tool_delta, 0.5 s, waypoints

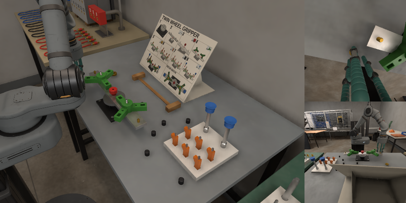R -363 631 943, 0 100 0, 100 0 7, 45. Base. Camera 1523, 0 63 78, 100 0 0

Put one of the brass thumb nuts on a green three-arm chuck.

R508498515500501500500
